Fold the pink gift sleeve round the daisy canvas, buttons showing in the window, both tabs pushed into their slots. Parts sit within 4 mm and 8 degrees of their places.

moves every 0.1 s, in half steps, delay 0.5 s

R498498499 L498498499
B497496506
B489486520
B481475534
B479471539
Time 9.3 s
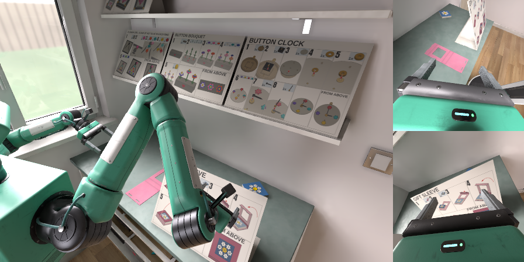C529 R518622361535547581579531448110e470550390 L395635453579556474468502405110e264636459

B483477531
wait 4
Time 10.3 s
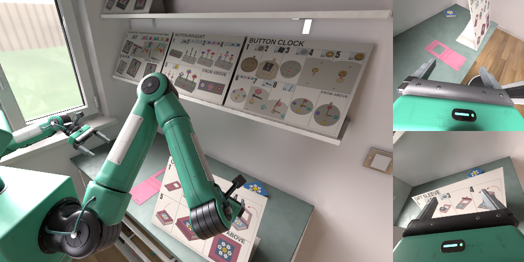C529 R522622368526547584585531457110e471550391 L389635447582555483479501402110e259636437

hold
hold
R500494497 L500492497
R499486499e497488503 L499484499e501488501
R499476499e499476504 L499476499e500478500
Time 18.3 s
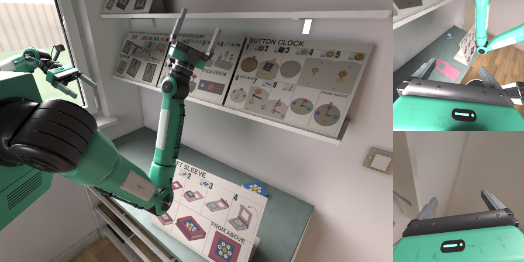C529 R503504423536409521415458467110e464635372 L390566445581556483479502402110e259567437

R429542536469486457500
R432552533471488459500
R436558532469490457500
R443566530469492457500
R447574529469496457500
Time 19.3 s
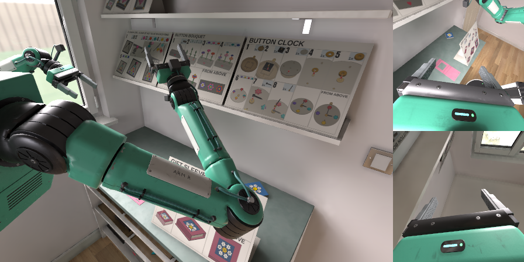C529 R469528444462438569412503454110e522598327 L390566445581556483479502402110e259567437

R491592514475506460500
R496580510478506466500
R499564504483506471500
R499560501486506474500
R499560501485504476500
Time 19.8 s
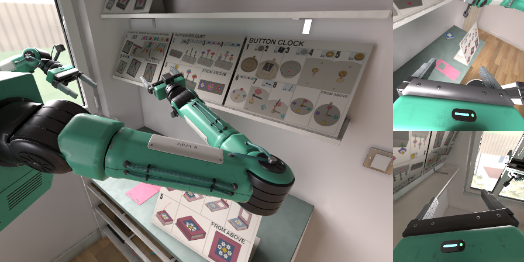C529 R461553451446479582416523450110e531572323 L390566445581556483479502402110e259567437

R503566503483506471500
R508588506479508462500
R511604506479508456500
R513606504479508453500
R513598502481508454500
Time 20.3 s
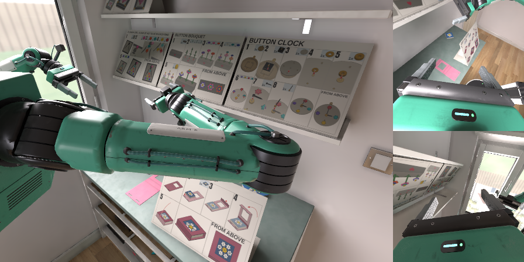C529 R462573454449509585422537450110e533561324 L390566445581556483479502402110e259567437

R511576500485508462500
R507552499490506473500
R503524497496502484500
R500506497
hold
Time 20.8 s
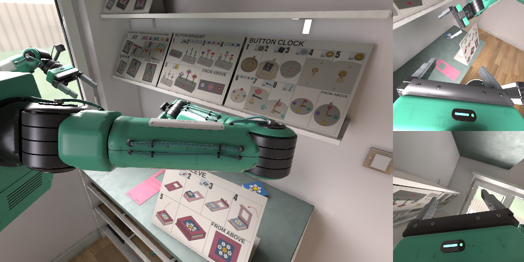C529 R465597455464540584435554446110e534558330 L390566445581556483479502402110e259567437

hold
hold
hold
R497496497
R496496496
hold
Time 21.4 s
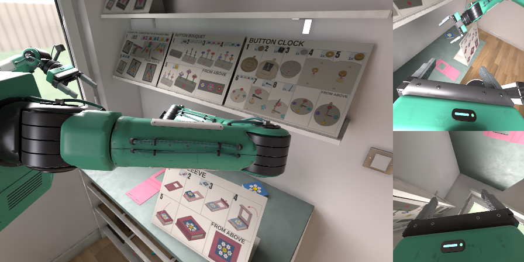C529 R467607455474551582444561444110e533561335 L390566445581556483479502402110e259567437

hold
R497512520500502500500
R497528540500504497500
R498546558495502486500
R501556566488498476500
R509562567485498470500
R518566558485498470500
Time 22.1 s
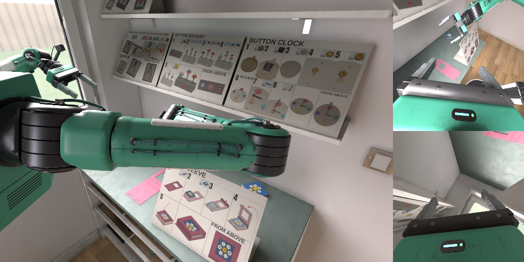C529 R467607455474551582444561444110e533561335 L390566445581556483479502402110e259567437

R535566541485496470500
R555564525485496470500
R569562505483496472500
R576558492485494473500
R579554484485494473500
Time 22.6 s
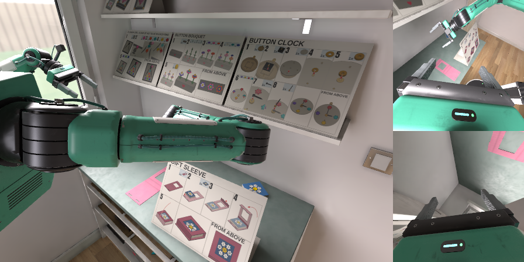C529 R469622472484562577455564438110e530567353 L390566446581556483479502402110e259567437

R581550477483494472500
R581546474482494473500
R581542471482492473500e501490501
R582542467481492474500e501488501
R583540464481492474500e501490501
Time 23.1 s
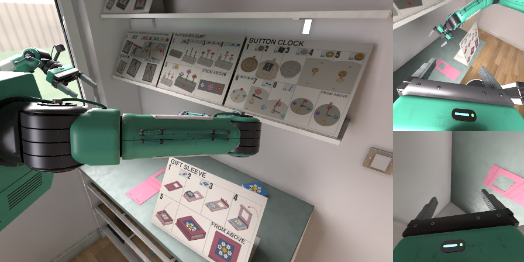C529 R486639475498575566476563426110e527567361 L390566445581556483479502402110e259567437

R581540463481492474500
R581538463479492476500
R581536463478492477500
R582536464478492477500
R583538461476492476500
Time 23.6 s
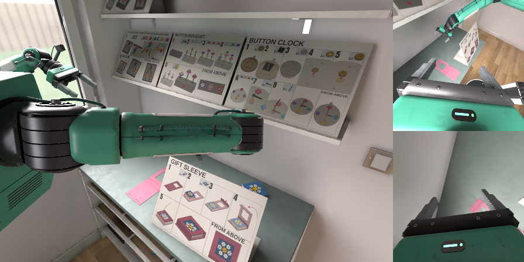C529 R508652468513585552496553415110e528565359 L390566445581556483479502402110e259567437

R583536461476492476500
R581536460476494476500
R581536460476494478500e490508527
R583534461476494478500
R581532466479496481500
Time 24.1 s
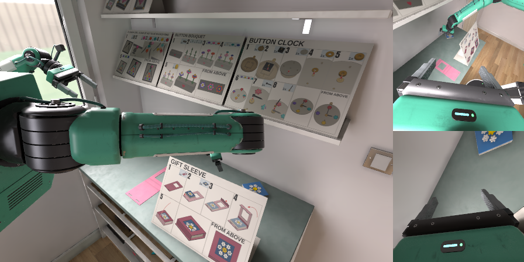C529 R531662457528589535513533406110e528565359 L390566445581556483479502402110e259567437

R577532464485500490500
R571528467492502497500
R555520474496502501500
R540512481497502503500
R520502489
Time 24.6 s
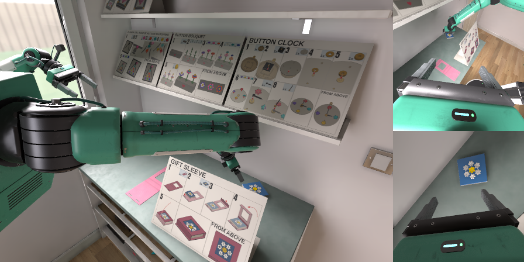C529 R554672447544588517523507403110e527567362 L390566445581556483479502402110e259567437

hold
hold
hold
hold
hold
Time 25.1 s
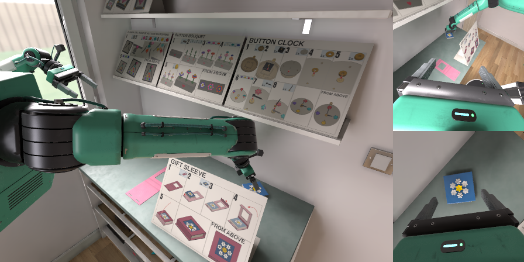C529 R569679440545589510522500402110e525571363 L390566445581556483479502402110e259567437

R516530502500502500500
R531560506
R530562507500502497500
R521546505500504497500
R508534500
R500528497
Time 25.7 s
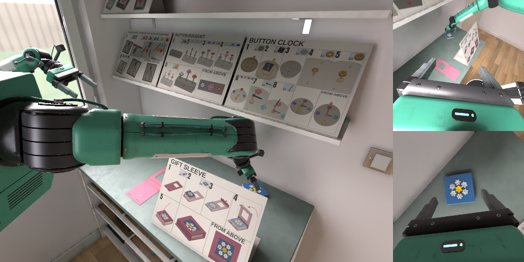C529 R570679440545589510522500402110e525571363 L390566445581556483479502402110e259567437

R497520497
R497514497
hold
hold
hold
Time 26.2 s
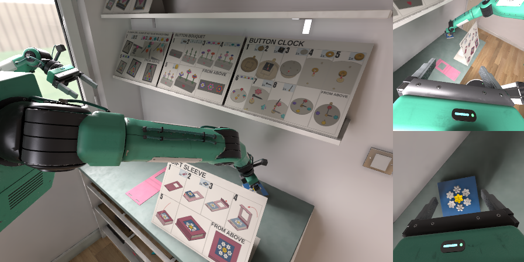C529 R576693441546588509519500402110e518584372 L390566446581556483479502402110e259567437

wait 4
R499496496
hold
hold
hold
R497496500500500500481
hold
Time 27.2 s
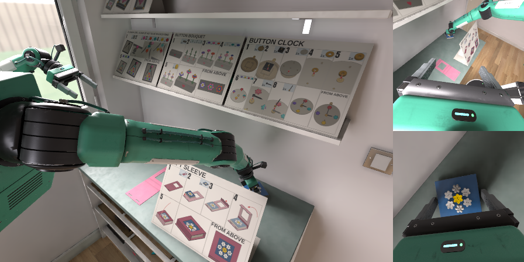C529 R576696441546588509519500402110e515587374 L390566445581556483479502402110e259567437

hold
R497496497
R496486496 L497512500500502500460
R496470496e513474496 L499538504500508500460
R492448497e524456490 L500566508500512500460
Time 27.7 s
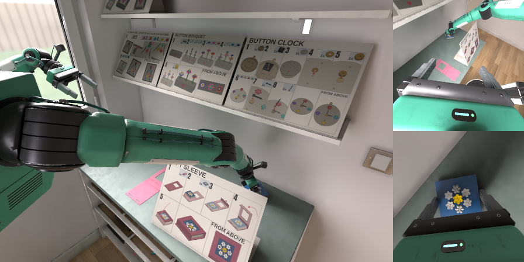C529 R576696441546588509520499402099e515587374 L390566445581556483479502402110e259567437

R487426498500504500500 L500586511501512501462
R473414498501508501500 L498596516500510503500
R453414501500512503500 L498600516499510501500
R429428505500516503500 L501600516500512500500
R409450510500518503500 L501600516500512500500
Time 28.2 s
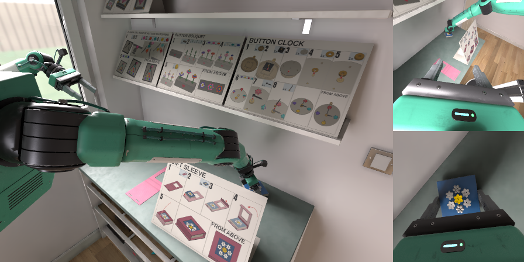C529 R576691441546588509519500402093e519581372 L391574447580556479474502404058e260572436

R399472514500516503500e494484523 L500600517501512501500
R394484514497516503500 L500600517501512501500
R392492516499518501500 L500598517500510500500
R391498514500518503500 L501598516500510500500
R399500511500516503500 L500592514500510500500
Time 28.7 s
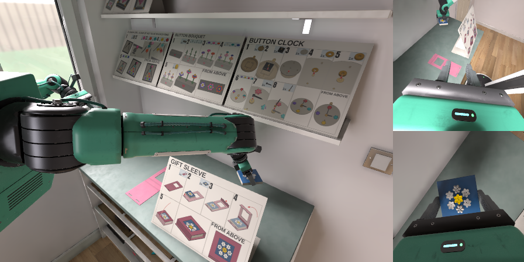C529 R564673442546589505509501400093e525569365 L392598451577556471464501407038e262583434

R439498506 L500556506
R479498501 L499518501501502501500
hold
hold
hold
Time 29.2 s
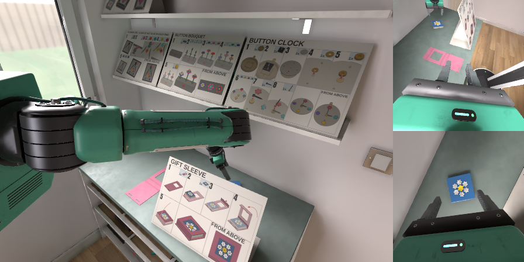C529 R537671447544590498493501400091e523568371 L392625456574556463454501411038e268595431

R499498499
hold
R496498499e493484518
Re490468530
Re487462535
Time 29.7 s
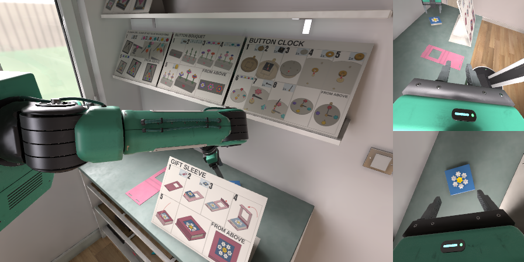C529 R532671448544590497491501400091e521569373 L393630457573557462453501412038e271598431

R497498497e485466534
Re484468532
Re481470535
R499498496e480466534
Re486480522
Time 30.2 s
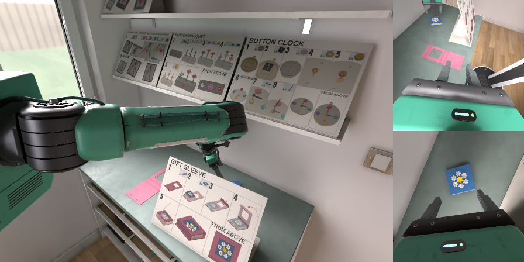C529 R532671448544590497491501400091e521565376 L393630457573557462453501412038e271598431

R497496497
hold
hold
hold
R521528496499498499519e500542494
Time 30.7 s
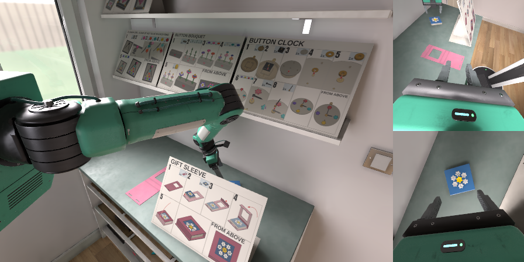C529 R532671448544590497491501400091e517555384 L393630457573557462453501412038e271598431

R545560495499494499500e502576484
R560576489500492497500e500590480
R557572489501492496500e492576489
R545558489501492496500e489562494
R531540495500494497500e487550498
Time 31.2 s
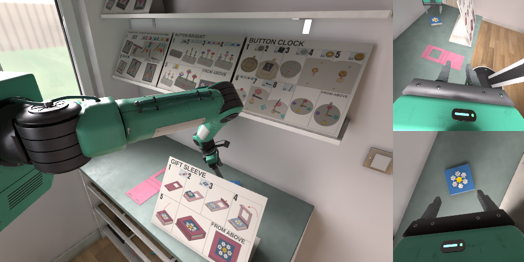C529 R532671448544590497492501400091e517554384 L393630457573557462453501412038e271598431

R516532496500496497500e486538503
R503528497e484532507
R499522499e486524508
R499514499e487518510
hold
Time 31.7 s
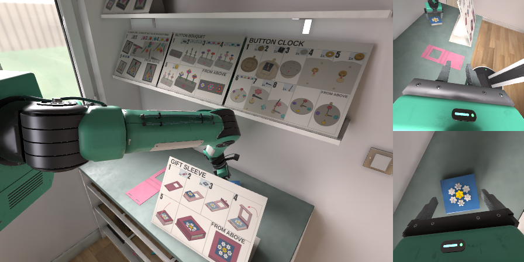C529 R546689446546589499498500400110e516572380 L393630457573557462453501412038e271598431

R497500497
hold
hold
R499496499500500500481
hold
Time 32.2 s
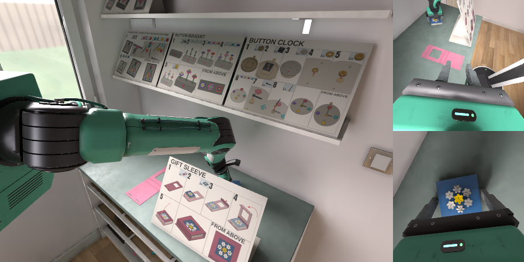C529 R547696445547588499500499400110e514579381 L393630457573557462453501412038e271598431

hold
hold
R499492499 L497502497
R496478499 L499518501500504500500
R493458498 L499536504500506500500
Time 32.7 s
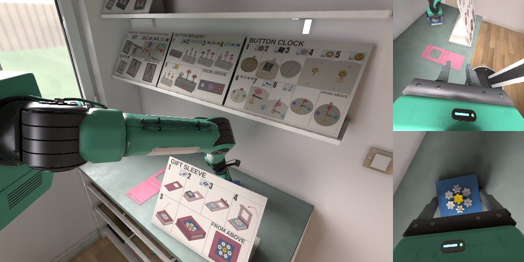C529 R547696445547588499500499400099e514580381 L393630457573557462453501412038e271598431

R492436497500504500500 L500552506500508500500
R484418498501510501500 L500562508500508500500
R466410502500514503500e517450495 L498566510499508499500
R443416505499514501500e507454507 L498568510500508500500
R418438510499516501500 L498568510500508500500
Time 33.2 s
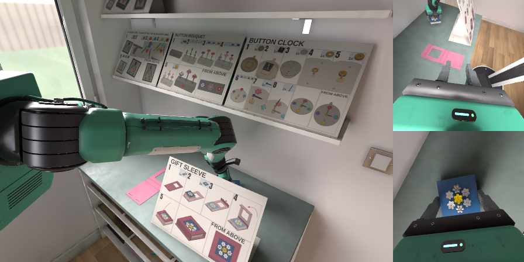C529 R547693445547588499500500400093e515579381 L393633457572557460451501413038e272598431

R401464513499516501500 L500568511500508500500
R389486516499516501500 L500568511500506500500
R388498517499516501500e461510555 L498568510500506500500
R388502517500516500500 L498566510500508500500
R389502518500516500500 L500560508500508500500
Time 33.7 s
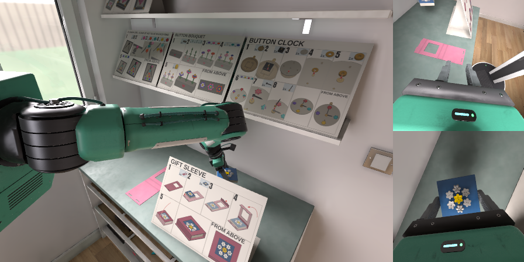C529 R538673447546589495490500401093e520566377 L393650460569557455445501417038e279605430

R391502517499516501500 L500546506500508500500
R392502518499516501500e444518557 L500532503500506500500
R392500521500516500500e440518556 L499516501500504500500
R391498523500516500500e436522554
R389498518500516500500e434524550
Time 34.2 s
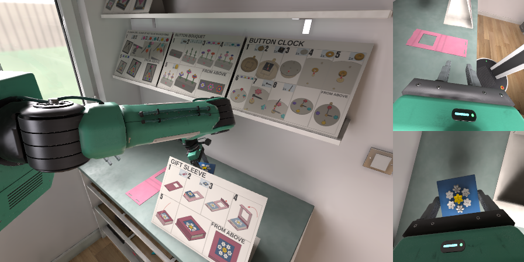C529 R506672453544589488473500404093e511567390 L394670464565556449438500421038e293612430

R391500511500516500500e433520549
R393506493500516500500
R396510473499516499500
R402514456497514500500
R406518446499514501500
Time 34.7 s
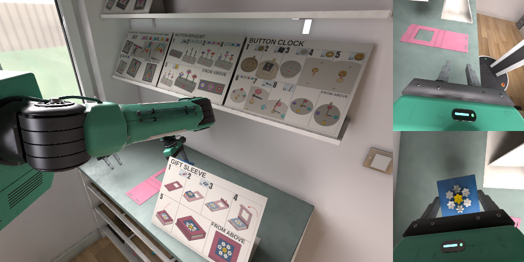C529 R480672459541589482460500408093e500571401 L394675465564555446435500424038e298612430

R410520442500516500500e463524514
R417518444499516499500e462526512
R434512455499516499500e469526508
R455510465499514499500e476522504
R476504481499510499500
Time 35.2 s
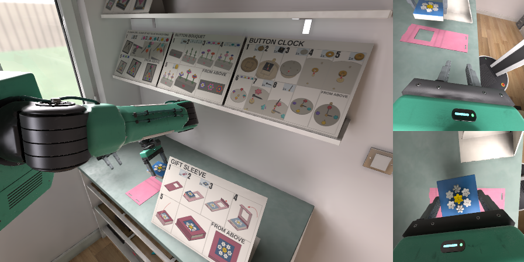C529 R452675455539589475447499415093e486577410 L394675465564555446436500424038e298613430

R493500493500504500500
hold
hold
hold
hold
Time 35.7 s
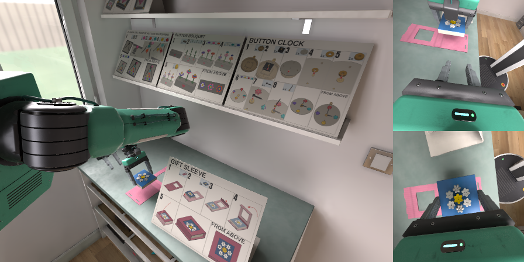C529 R434680443536588470436500423093e479583412 L394675465564555446436500424038e298612430

R501500499 L499496496
hold
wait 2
R499520493
R497542489
R497552489500502500500
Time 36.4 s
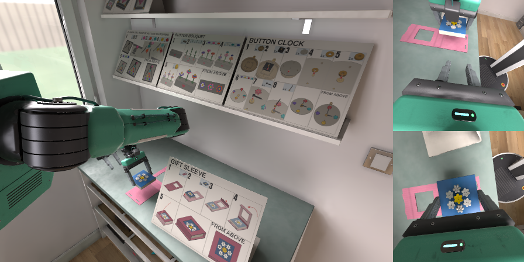C529 R434680443536588469435500424093e478583412 L394675465564555446436500424038e298612430

R497548491
R499540493
R500530497
R500520500
R499514499
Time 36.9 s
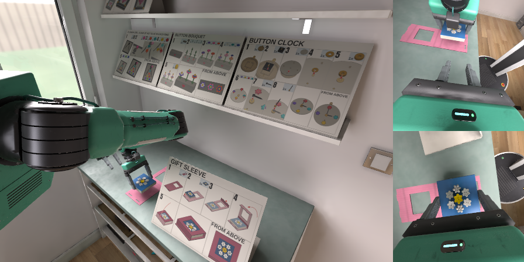C529 R434686442536588469435500424093e477586411 L394675465564555446436500424038e298612430

R500508497
hold
hold
R500500497500500500515
hold
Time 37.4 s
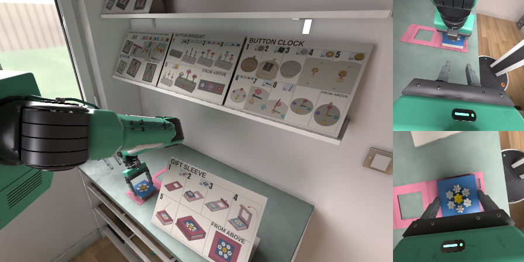C529 R433695441536588469435500424093e473593410 L394675465564555446436500424038e298612430

hold
hold
R501484499e503488506
R501458499e514472509
R511438511503500506460e531462503
R531434534508500511460e547456496
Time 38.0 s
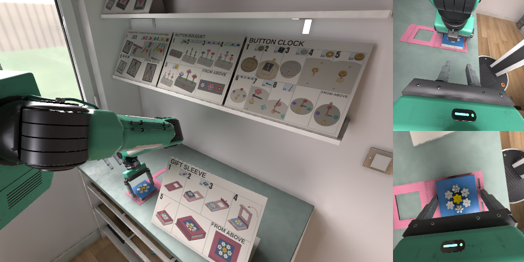C529 R433696441536588469435500424107e473594410 L394675465564555446436500424038e298612430

R549446556513502516460 L507500490
R559466569514502517474 L520504483
R565482579515500516500 L533506474
R567492580515500516500 L543510467501500501500
R565496579514500517500e514496492 L549512461
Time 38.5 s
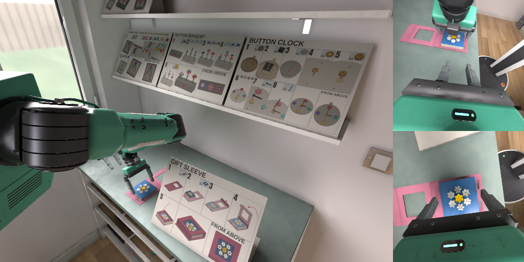C529 R434689442535589470435500424102e477588411 L394675465564555446436500424038e298612430

R565500579514500517500e506500497 L549514461
R560514576515500516500 L547514460
R550534563515500516500 L549514461
R532546544515500516500 L547514462
R512548521515500516500 L546516461
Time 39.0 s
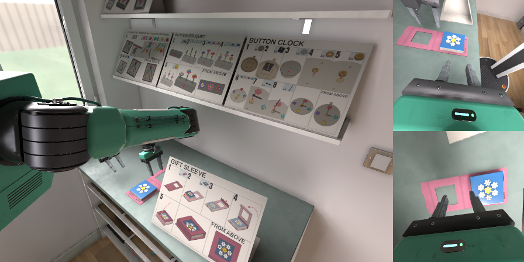C529 R450681461521596482434500425054e488582406 L400676460563556447436500424038e300614429

R499536504513500513500 L543520464
R494516497 L539526468
L526528478
R497500497 L510528487
L500528494
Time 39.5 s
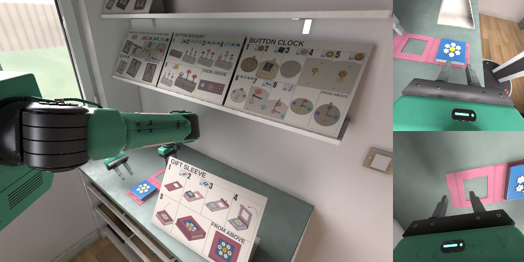C529 R465687479506600494434499424054e488586405 L413681450563556447435500424038e307618426

R497498497 L497530497
L497522500
L497520497
hold
hold
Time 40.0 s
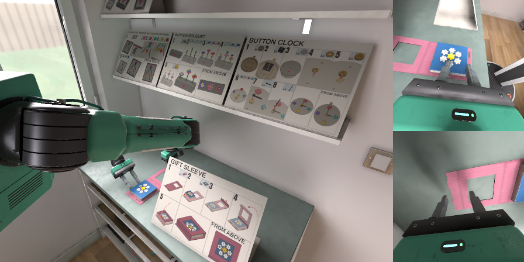C529 R466692480500600500435500424054e489590403 L422689443563556447435500424038e316622422

L493516498
hold
hold
R497498500
R497498500
